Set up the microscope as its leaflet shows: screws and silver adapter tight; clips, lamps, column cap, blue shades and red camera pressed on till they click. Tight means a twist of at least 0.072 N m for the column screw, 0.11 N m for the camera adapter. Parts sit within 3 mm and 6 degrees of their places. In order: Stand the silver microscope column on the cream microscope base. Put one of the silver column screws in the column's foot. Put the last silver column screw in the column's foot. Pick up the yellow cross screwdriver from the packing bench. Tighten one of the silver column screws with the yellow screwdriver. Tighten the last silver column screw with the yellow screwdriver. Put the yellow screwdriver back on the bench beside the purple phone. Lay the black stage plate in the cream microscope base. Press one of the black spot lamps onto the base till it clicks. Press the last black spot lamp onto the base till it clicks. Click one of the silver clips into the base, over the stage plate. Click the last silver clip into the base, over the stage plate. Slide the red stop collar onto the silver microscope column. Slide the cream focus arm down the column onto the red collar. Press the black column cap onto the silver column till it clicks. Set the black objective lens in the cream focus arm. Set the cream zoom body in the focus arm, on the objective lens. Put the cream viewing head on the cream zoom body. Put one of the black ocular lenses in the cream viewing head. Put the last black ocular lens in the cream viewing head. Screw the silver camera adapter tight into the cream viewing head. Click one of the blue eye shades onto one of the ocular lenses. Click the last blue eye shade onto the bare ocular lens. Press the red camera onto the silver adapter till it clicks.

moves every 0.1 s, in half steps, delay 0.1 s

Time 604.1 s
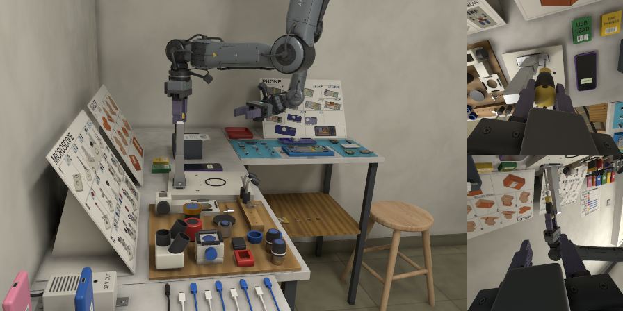C518 R511582630430506429571500430046e580504689 L460578572500600496544503590032e538519528

L502504499499612496500
L502504499499610496500
L500504497500612497500
L500504497500612497500
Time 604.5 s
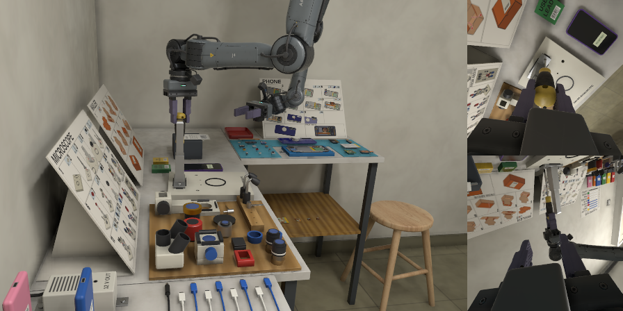C518 R511582630430506429571500430046e580504689 L460578572501600496596500527032e537519529

L500504500500610497500
L500504500500612497500
L500504500500612497500
L499504498500612497500
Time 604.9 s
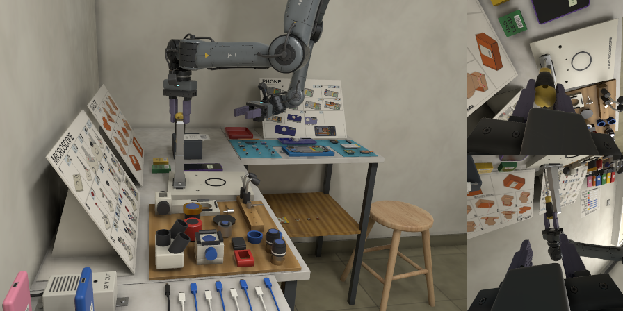C518 R511582630430506429571500430046e580504689 L461578572501600496584497447032e534518531

L499504498502612496500
L499504498502612496500
L502504499502612496500
L503504500502612496500e484496500
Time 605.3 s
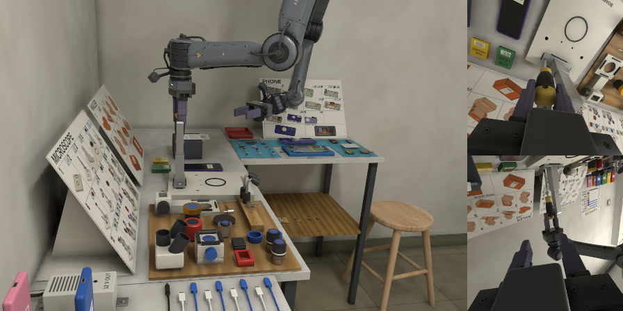C518 R511582630430506429571500430046e580504689 L460578572500600496517496401032e529517533

L503504500501610494500e497498497
L502504499501610494500e499500496
L502504499501612494500e496500498
L502502499500606497500e496500501
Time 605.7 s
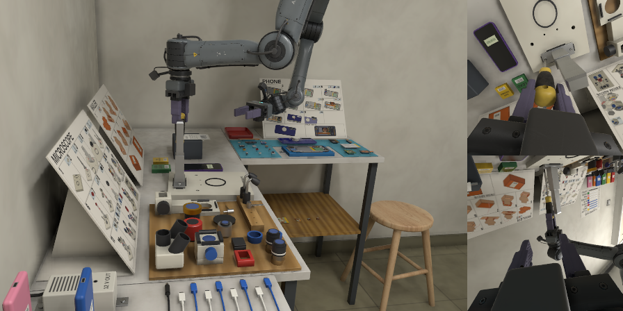C518 R511582630430506429571500430046e580504689 L460579572501600496438497421032e529517533

L500494500500566497500
L500488500500516500500
L498488501498458501500
L502496499500412503500
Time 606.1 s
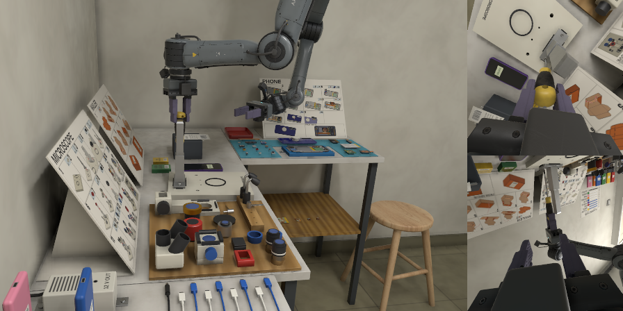C518 R511582630430506429571500430046e580504690 L460577572500600496416498446032e530517536

L500500500501394504500
L500500500499390506500
L500498500498392504500
L500500500498390504500
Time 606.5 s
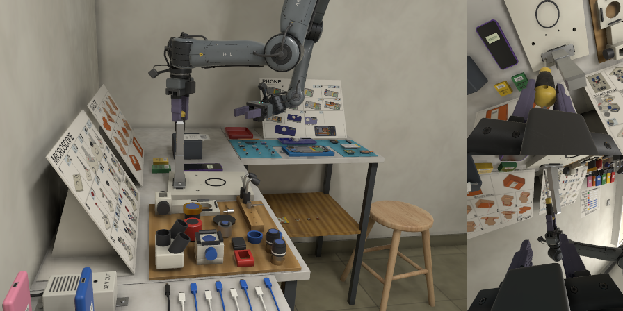C518 R511582630430506429571500430046e580504689 L460577572500600496471497404032e533518534

L500500500499392506500
L499500498499392506500
L500500500499392506500
L500500500498392504500
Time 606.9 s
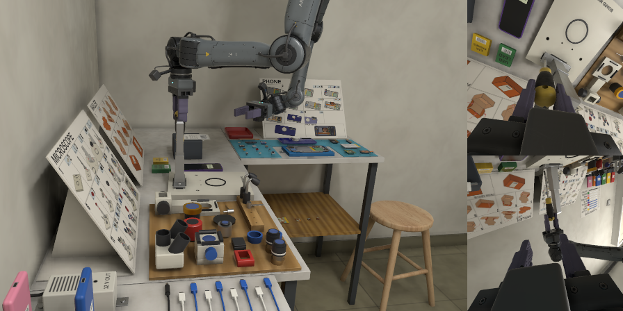C518 R511582630430506429571500430046e580504689 L460577572500600496560497420032e537519530

L500498500500390503500
L500498500501390504500
L500500500499392506500
L500500500498390504500
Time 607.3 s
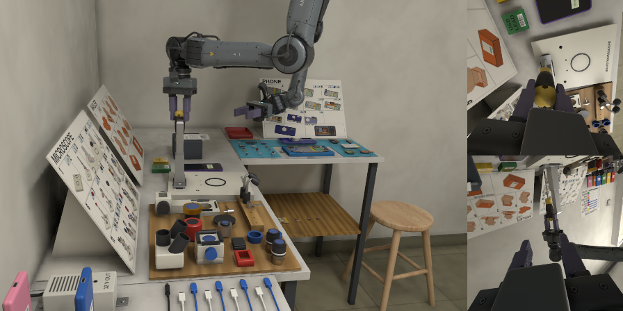C518 R511582630430506429571500430046e580504689 L461577572500600497600499491032e538519528

L500500500498390504500
L500500500498392504500
L500500500501392504500
L498498501501390504500
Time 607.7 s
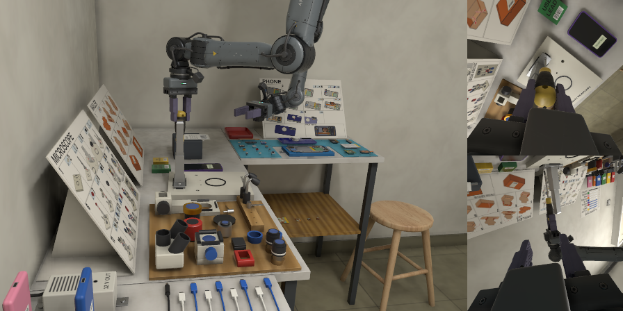C518 R511582630430506429571500430046e580504689 L461577572500600496574502568032e538519527

L500500500498390504500
L500500500498392504500
L500500500500390503500
L500498500501390504500
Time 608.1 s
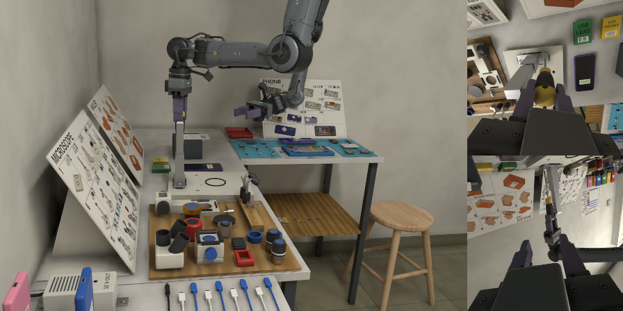C518 R511582630430506429571500430046e580504689 L461577572500600496498504600032e535519527

L500498500498392504500e476494509
L500500500498392504500
L498500501498390504500
L500500500500390503500
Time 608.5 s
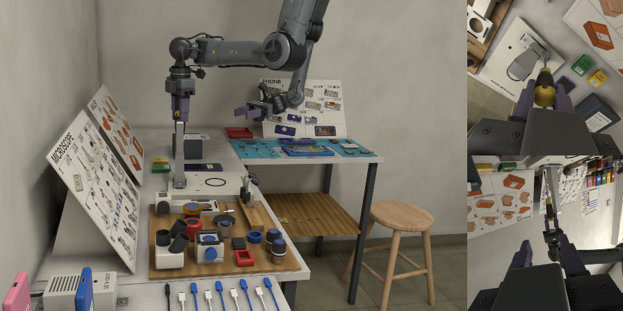C518 R511582630430506429571500430046e580504689 L461577572500600496425503566032e530517530

R500500500 L499500498499392506500
L500500500498392504500e491498502
L500500500500392503500e499502496
L500500497500398503500e500502497
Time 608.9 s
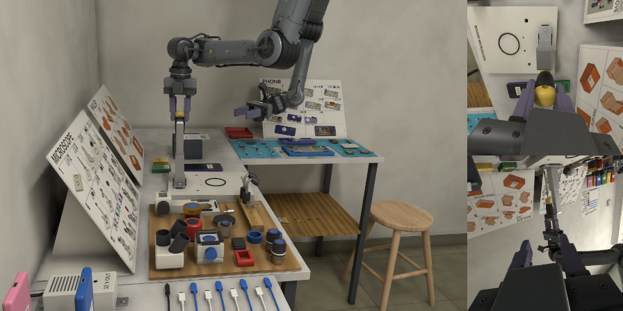C518 R511582630430506429571500430046e580504689 L461577572501600496401500488032e528517531

L500498500500436503500
L501498502498478501500
L500500500
L500500500500500500500
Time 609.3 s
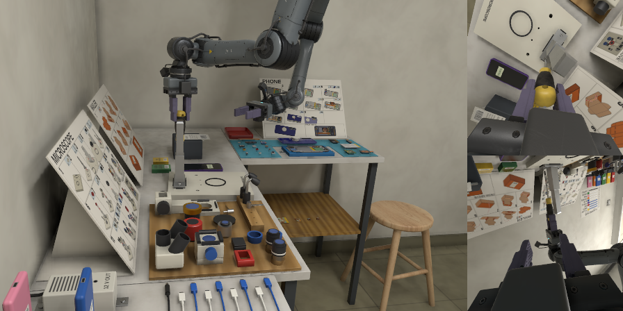C518 R511582630430506429571500430046e580504689 L461577572501600496413498452032e527517531

L498500501
L500502500
L500506497
L500510497
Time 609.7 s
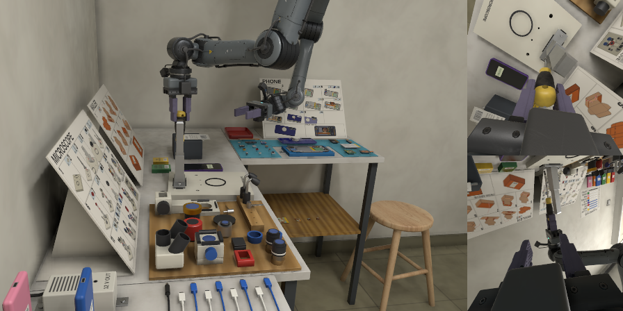C518 R511582630430506429571500430046e580504689 L461577572501600496413499451032e528517531

L500510500
L500506500
L500504500500508500500
L502504499502546499500
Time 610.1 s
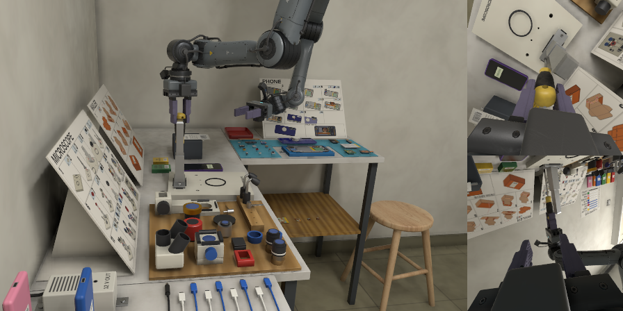C518 R511582630430506429571500430046e580504689 L460579572501600496412499452032e529517533

L502504499500588497500
L502504499500608497500
L500504497500610497500
L500504497500610497500
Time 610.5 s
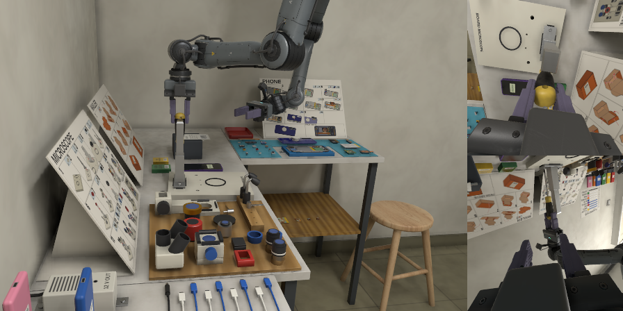C518 R511582630430506429571500430046e580504689 L461579572500600496401501515032e533518530

L499504498500612497500
L500504500502612496500
L500504500502612496500
L503504500500612497500
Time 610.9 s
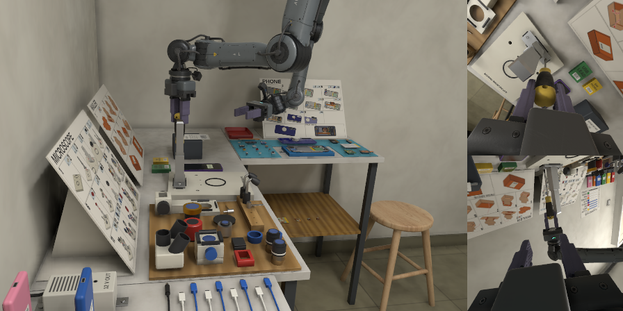C518 R511582630430506429571500430046e580504689 L460579572501600497444503583032e536519528

L503504500500612497500
L502504499499612496500
L500504500499612496500
L502504499499610496500
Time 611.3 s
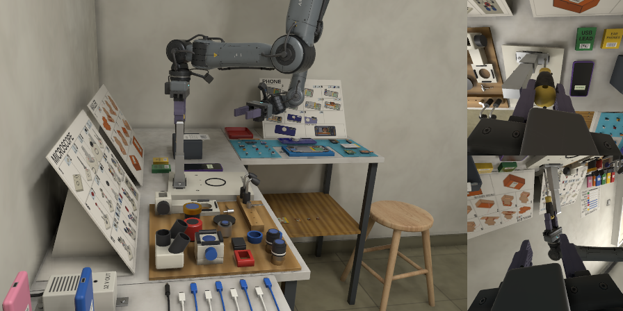C518 R511582630430506429571500430046e580504689 L460579572500600497525503597032e538519528

L502504499499612496500
L502504499499612496500
L502504499499612496500
L502504499500612497500
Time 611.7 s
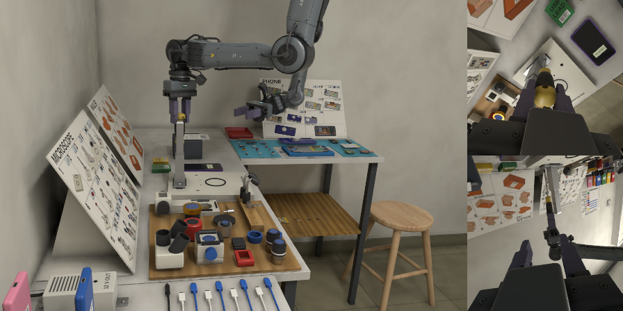C518 R511582630430506429571500430046e580504689 L460579572501600496589501546032e538519529

L500504497500610497500
L499504498500610497500
L500504500500612497500
L500504500500612497500
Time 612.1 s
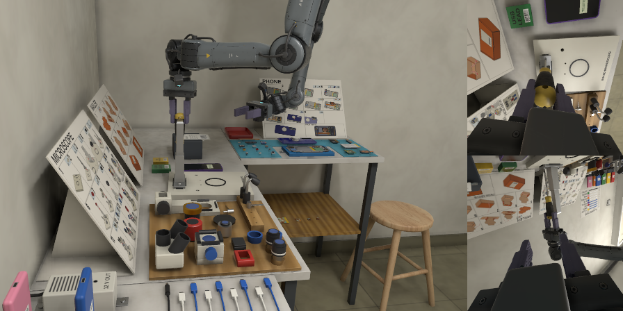C518 R511582630430506429571500430046e580504689 L460579572501600496594498465032e535518531

L500504500500612497500
L500504500502612496500
L502504499502612496500
L502504499502610496500
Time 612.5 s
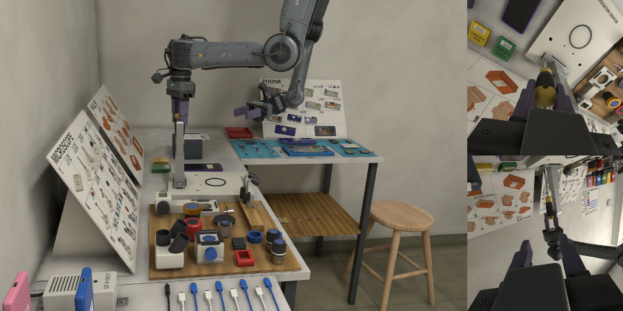C518 R511582630430506429571500430046e580504689 L460579572500600496537496407032e531517532

L500504500502610496500e484496500
L500504500499612496500e496498495
L502504499499612496500e501500494
L502504496502612496500e499500496
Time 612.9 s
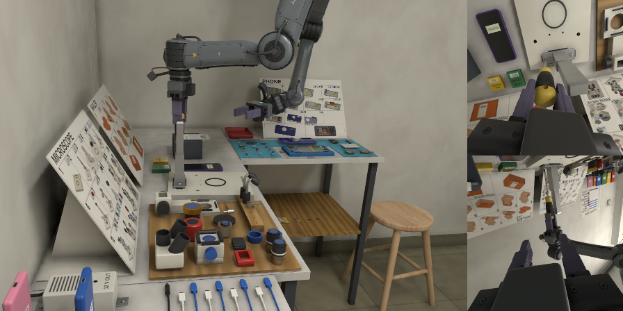C518 R511582630430506429571500430046e580504689 L460579572500600496456496410032e529517533

L500502497500604497500e494498499
L500494500499566498500
L500488500499516498500
L500488500498458501500e522502505
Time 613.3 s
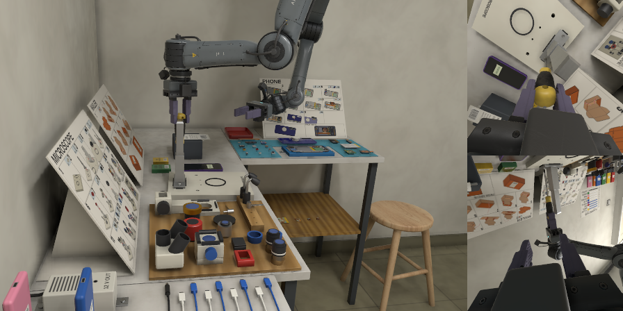C518 R511582630430506429571500430046e580504689 L460578572500600497413498450032e529517535

L500496500498412504500
L502500499499394506500
L499500498499392506500
L500498500499390506500
